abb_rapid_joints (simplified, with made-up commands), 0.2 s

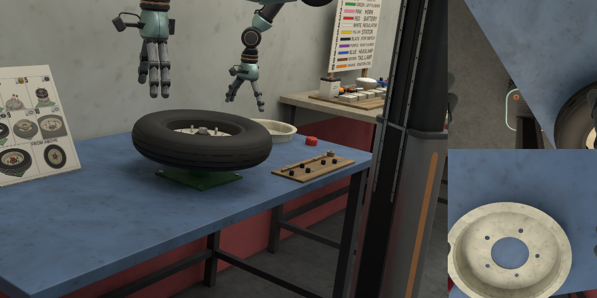R joints -56 65 75 87 -31 42, 107 -634 121, -1 -1 -100, 38 -93 1, 126, tips 0 -81 143, 12 79 144, -12 80 143. L joints 50 -15 45 -10 -95 101, 638 91 315, 0 0 -100, 0 -100 0, 126, tips 0 75 145, 12 -74 147, -12 -74 147. Torso joints 939. Base. Camera 938 1267 528, -36 -89 -27, -93 35 9
T_ROB_R: MoveAbsJ [-55.6,65.4,75.1,86.5,-30.8,42.4], v10, fine, tool0;
T_ROB_R: g_MoveTo 126.1;
T_ROB_R: Set_thumb [0.0,-81.1,142.6];
T_ROB_R: Set_index [11.5,78.8,143.6];
T_ROB_R: Set_middle [-11.5,80.0,143.1];
T_ROB_L: MoveAbsJ [49.7,-14.8,44.8,-9.6,-95.4,100.6], v10, fine, tool0;
T_ROB_L: g_MoveTo 126.1;
T_ROB_L: Set_thumb [0.0,75.1,145.4];
T_ROB_L: Set_index [11.5,-74.1,146.5];
T_ROB_L: Set_middle [-11.5,-74.1,146.5];
Set_torso [938.6];
Set_base [0.0,0.0,0.0];

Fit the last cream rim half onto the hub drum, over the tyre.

T_ROB_R: MoveAbsJ [-57.5,60.9,71.4,91.9,-28.1,38.2], v300, fine, tool0;
T_ROB_R: Set_thumb [0.0,-82.5,141.9];
T_ROB_R: Set_index [11.5,80.6,142.7];
T_ROB_R: Set_middle [-11.5,81.3,142.6];
T_ROB_L: MoveAbsJ [49.8,-14.8,44.6,-9.6,-95.3,100.6], v10, fine, tool0;
Set_base [-0.1,-0.1,0.0];
